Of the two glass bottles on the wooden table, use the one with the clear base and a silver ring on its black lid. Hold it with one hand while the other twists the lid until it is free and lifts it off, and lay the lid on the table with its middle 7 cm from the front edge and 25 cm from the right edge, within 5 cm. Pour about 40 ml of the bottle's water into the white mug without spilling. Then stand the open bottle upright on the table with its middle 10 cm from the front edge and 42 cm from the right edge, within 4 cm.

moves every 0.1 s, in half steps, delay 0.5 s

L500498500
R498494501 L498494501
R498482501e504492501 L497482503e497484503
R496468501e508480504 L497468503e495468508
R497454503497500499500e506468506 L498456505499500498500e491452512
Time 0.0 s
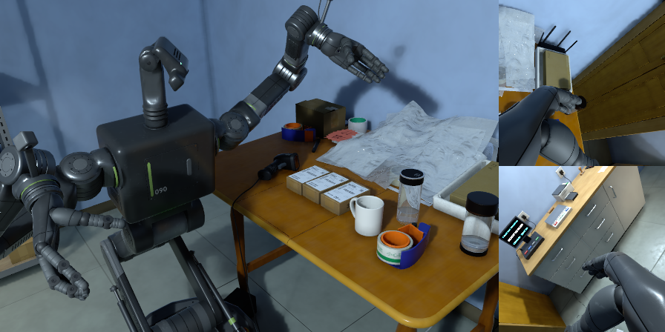C525 R436594384591539485471532410096t515488623i521606624m504606625r487607622l472604602e345623418 L571558516528536411418461458096t515512623i521394624m504394625r487393622l472396602e530580609

R499448503e510462505 L497450503e489442510
R499444503e514458503 L498444501e486436509
R500448500e514458503 L499446498e488436507
R501454497e508460505 L501452497e492444507
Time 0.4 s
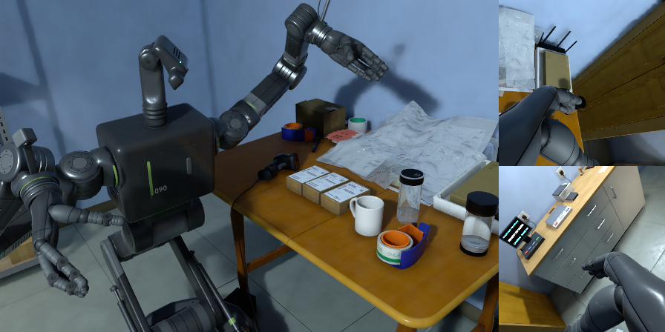C525 R436591384591539485471532410096t515488623i521606624m504606625r487607622l472604602e345623418 L571556517528536411418461458096t515512623i521394624m504394625r487393622l472396602e529579609

R501456497e506460506 L499454498e492446507
R501460497e503462508 L500458500e494450506
R499458498e505462507 L499458498e494450506
R502458499e506462506 L501456497e496448506
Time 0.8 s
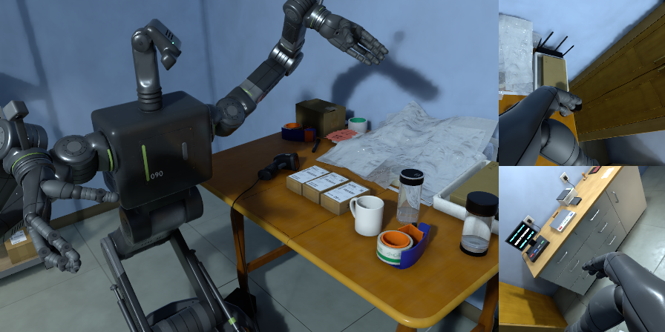C525 R435580385591539484471531410096t515488623i521606624m504606625r487607622l472604602e347615419 L570545517528536411417462458096t515512623i521394624m504394625r487393622l472396602e527567611

R501456497e506460506 L501458497e496448506
R501456497e506460506 L501456497e495446504
R501456497e508460504 L501456496e495446504
R501458497e508462504 L502456495e496448501
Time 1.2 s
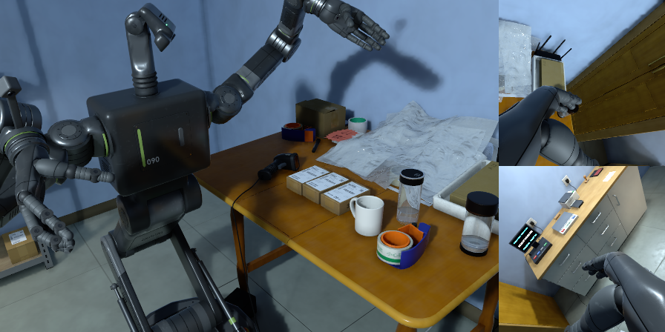C525 R435572385591539484471532410096t515488623i521606624m504606625r487607622l472604602e349607420 L570536517528536411417462458096t515512623i521394624m504394625r487393622l472396602e525556612

R501460496503500501500e508464504 L503458497e496452501
R501460497e511466502 L501458497e498452501
R501466497e508470505 L501464497e501456502
R501476497e505478509 L501474497501500502500e503466503
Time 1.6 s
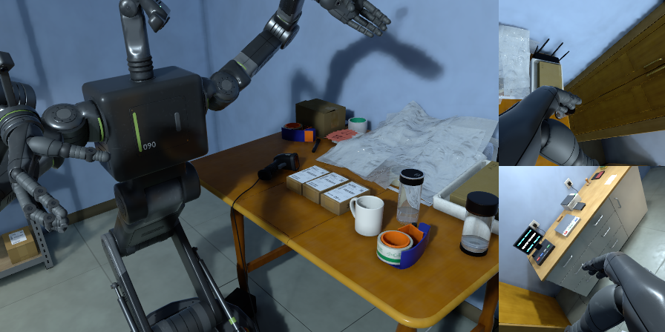C525 R435563385591539484471532410096t515488623i521606624m504606625r487607622l472604602e350599421 L570527517528536411417462458096t515512623i521394624m504394625r487393622l472396602e524545613

Re506494504
L501498497
hold
hold
